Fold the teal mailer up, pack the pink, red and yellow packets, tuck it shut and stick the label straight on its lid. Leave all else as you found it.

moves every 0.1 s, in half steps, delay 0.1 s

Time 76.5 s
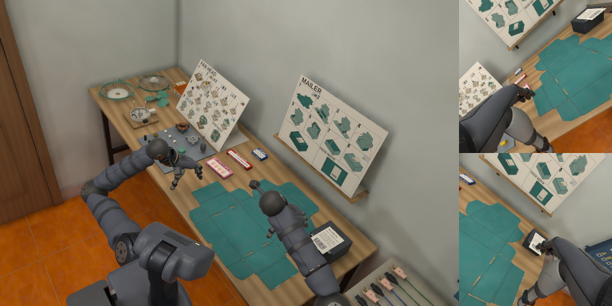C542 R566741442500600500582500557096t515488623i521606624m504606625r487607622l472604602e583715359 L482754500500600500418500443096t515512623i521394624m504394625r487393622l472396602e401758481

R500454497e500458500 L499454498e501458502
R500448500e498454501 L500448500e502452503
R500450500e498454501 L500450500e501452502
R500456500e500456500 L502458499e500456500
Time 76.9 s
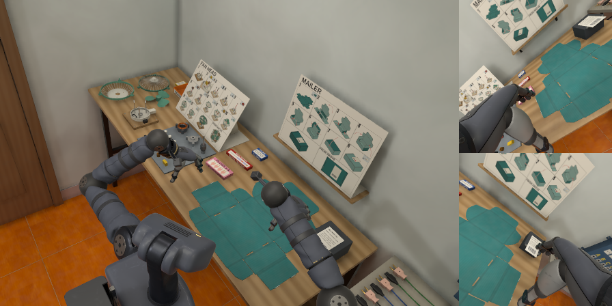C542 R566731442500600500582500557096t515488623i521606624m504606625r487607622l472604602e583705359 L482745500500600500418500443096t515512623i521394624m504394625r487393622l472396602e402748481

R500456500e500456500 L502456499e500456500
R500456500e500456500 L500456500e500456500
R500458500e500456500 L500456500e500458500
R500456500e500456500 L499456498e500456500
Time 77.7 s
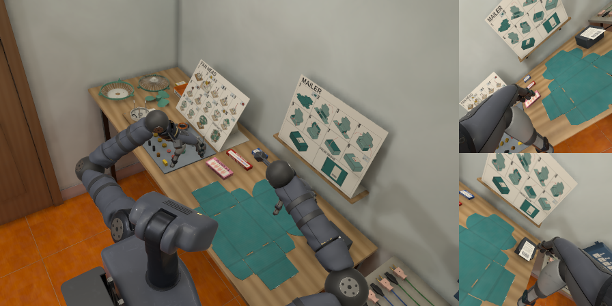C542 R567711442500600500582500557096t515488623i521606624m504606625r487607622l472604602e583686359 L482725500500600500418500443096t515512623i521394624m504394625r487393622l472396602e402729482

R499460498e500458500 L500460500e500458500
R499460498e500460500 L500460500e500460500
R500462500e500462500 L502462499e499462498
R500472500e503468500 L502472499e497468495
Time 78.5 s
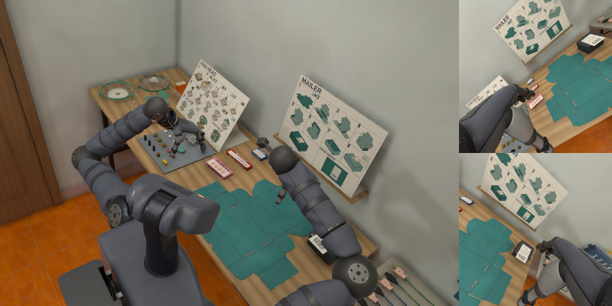C542 R566702442500600500582500557096t515488623i521606624m504606625r487607622l472604602e583675359 L482716500500600500418500443096t515512623i521394624m504394625r487393622l472396602e401719481

hold
hold
B496500497
B486500489
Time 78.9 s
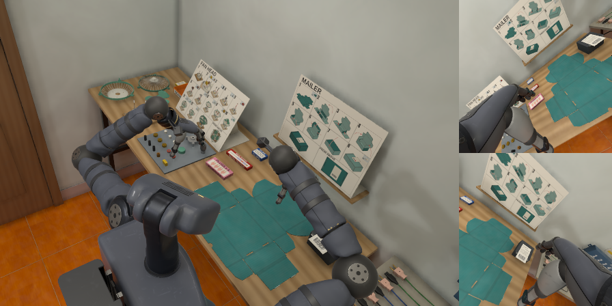C542 R566702442500600500582500557096t515488623i521606624m504606625r487607622l472604602e583675359 L483716500500600500418500443096t515512623i521394624m504394625r487393622l472396602e401718481

R498498497 B471501478
B457501468
R494494487 L492494489 B448502462
R493494490 L494496492 B443502458
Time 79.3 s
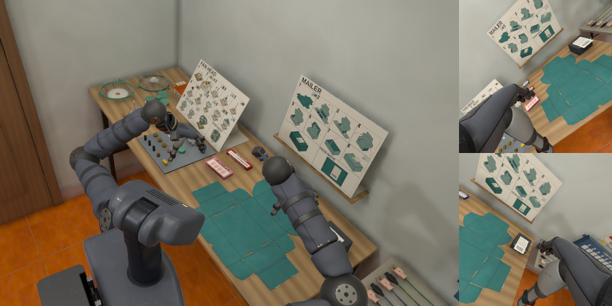C542 R557702420500600500588500548096t515488623i521606624m504606625r487607622l472604602e568675339 L480715487500600500412500452096t515512623i521394624m504394625r487393622l472396602e398718477

B443502458
B448502462
B457501468
B469501478
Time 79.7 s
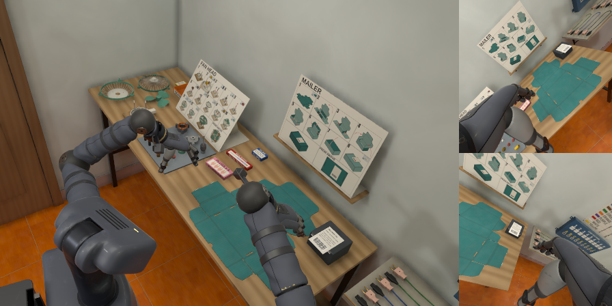C542 R546701401500600500592500539096t515488623i521606624m504606625r487607622l472604602e546675316 L476715475500600500408500461096t515512623i521394624m504394625r487393622l472396602e393718473

R505502504 B484500489
R506504505 L505502504 B496500500
B501500511
L503502505 B501500521
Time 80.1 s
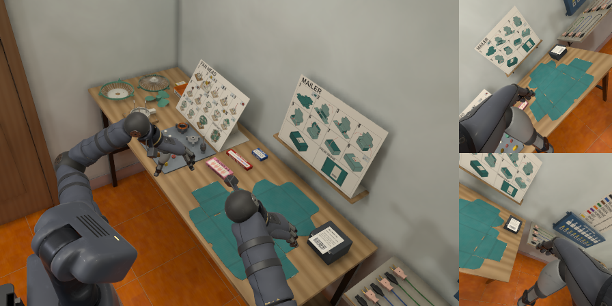C542 R544702400500600500592500539096t515488623i521606624m504606625r487607622l472604602e542675314 L473716474500600500408500461096t515512623i521394624m504394625r487393622l472396602e390718472

R497498502 B500500531
L492496499 B500500540
B499500549
B499500556
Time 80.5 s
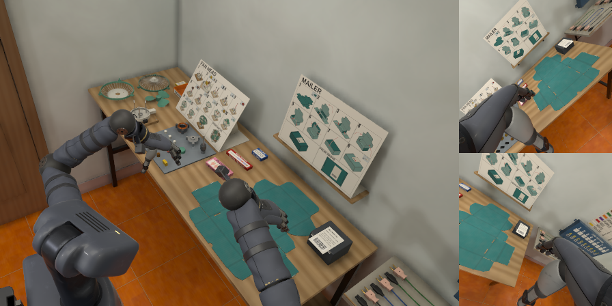C542 R535701412500600500587500549096t515488623i521606624m504606625r487607622l472604602e544674327 L457715477500600500413500451096t515512623i521394624m504394625r487393622l472396602e375718466

R501502502 L498502501 B500500563
L497500500 B500500568
B499500573
R497498500 B499500577
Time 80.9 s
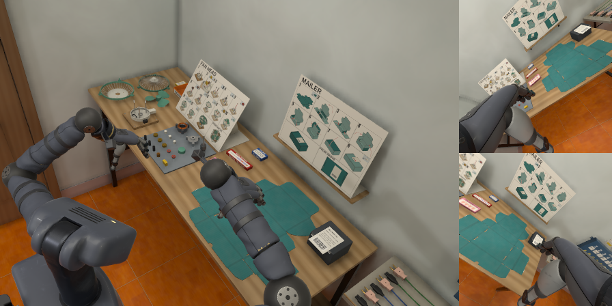C542 R516702434500600500574500568096t515488623i521606624m504606625r487607622l472604602e544675350 L424716480500600500426500432096t515512623i521394624m504394625r487393622l472396602e350719452

B499500580
B499500581
B499500580
L499500498 B500500579
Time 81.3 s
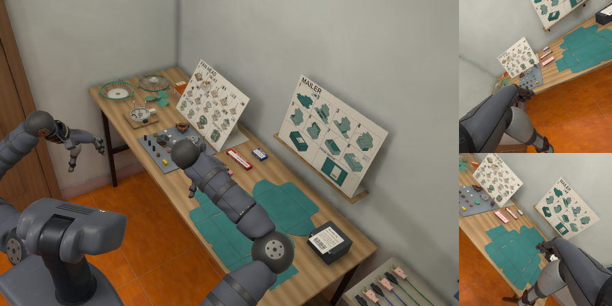C542 R493702450500600500558500582096t515488623i521606624m504606625r487607622l472604602e538674377 L394716475500600500442500418096t515512623i521394624m504394625r487393622l472396602e325719429

B500500577
B499500573
B499500568
L502498499 B499500562
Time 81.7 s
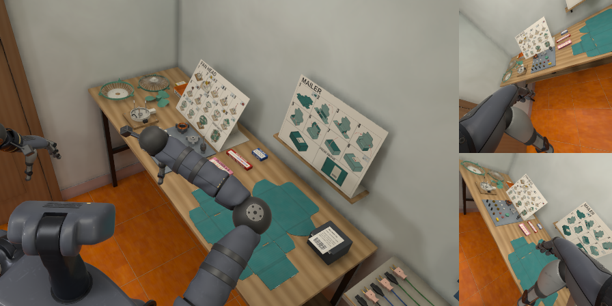C542 R464702462500600500536500593096t515488623i521606624m504606625r487607622l472604602e526674400 L362716462500600500464500407096t515512623i521394624m504394625r487393622l472396602e308719403

B499500555
B500500547
B500500539
R504500499 L503500500 B500500530
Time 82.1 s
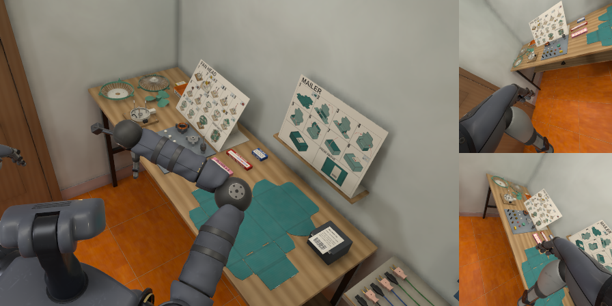C542 R447702465500600500523500597096t515488623i521606624m504606625r487607622l472604602e516674413 L346716451500600500477500403096t515512623i521394624m504394625r487393622l472396602e299719384

L503500500 B500500520
B500500510
R504500499 L504498502 B503500502
B511500499
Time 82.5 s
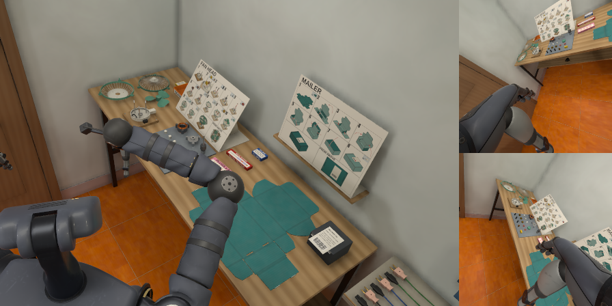C542 R444701465500600500520500598096t515488623i521606624m504606625r487607622l472604602e514674417 L343715449500600500480500402096t515512623i521394624m504394625r487393622l472396602e298719380

B523500499
B535500500
B546500499
B554500499
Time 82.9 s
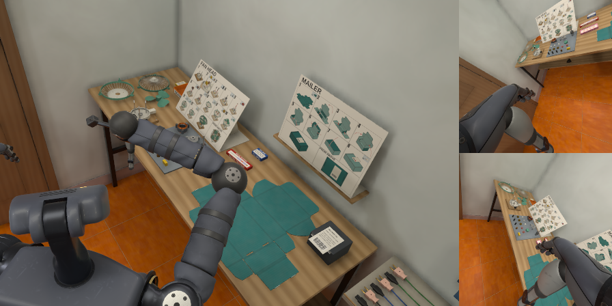C542 R448701482500600500520500598096t515488623i521606624m504606625r487607622l472604602e517675431 L347715466500600500480500402096t515512623i521394624m504394625r487393622l472396602e301718394

B560500500
B563500500
B565500500
B565500500
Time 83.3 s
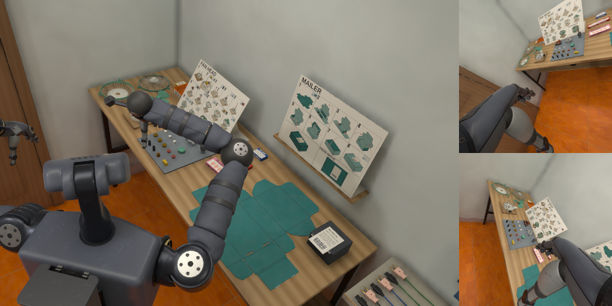C542 R453702506500600500520500598096t515488623i521606624m504606625r487607622l472604602e522675457 L352715490500600500480500402096t515512623i521394624m504394625r487393622l472396602e306718420

B562500500
R500500500 B557500500
B550500500
B541500500
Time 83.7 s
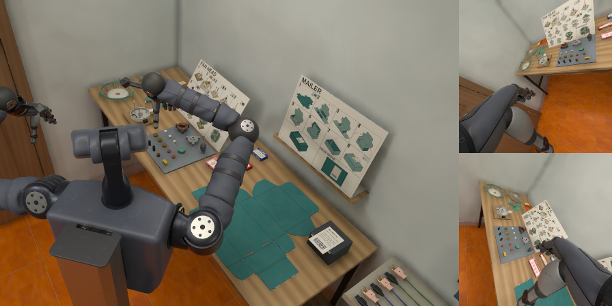C542 R458702531500600500520500598096t515488623i521606624m504606625r487607622l472604602e527675482 L357716515500600500480500402096t515512623i521394624m504394625r487393622l472396602e311718445

B530500500
B518500500
hold
hold
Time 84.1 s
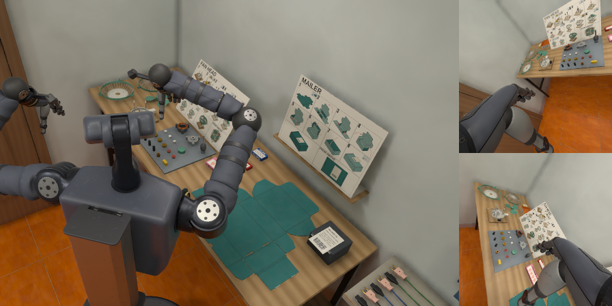C542 R460702540500600500520500598096t515488623i521606624m504606625r487607622l472604602e529675490 L359716524500600500480500402096t515512623i521394624m504394625r487393622l472396602e313718453

hold
hold
hold
hold
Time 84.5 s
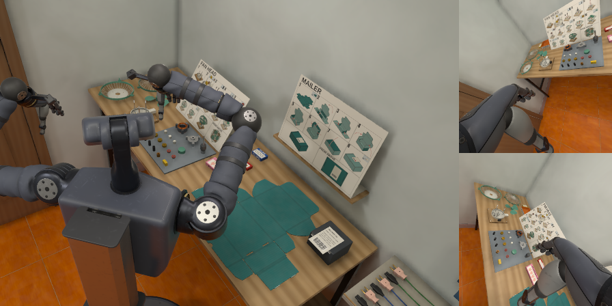C542 R459702539500600500520500598096t515488623i521606624m504606625r487607622l472604602e529675490 L359716523500600500480500402096t515512623i521394624m504394625r487393622l472396602e313718453

hold
hold
B500500499
B500500493
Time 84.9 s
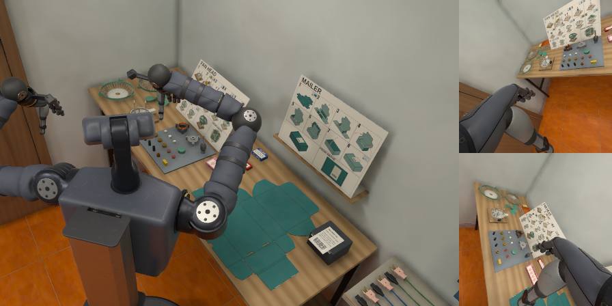C542 R459702539500600500520500598096t515488623i521606624m504606625r487607622l472604602e529675490 L359715523500600500480500402096t515512623i521394624m504394625r487393622l472396602e313718453

B499500482
B499500469
L504498499 B499500458
R506500498 B498500448
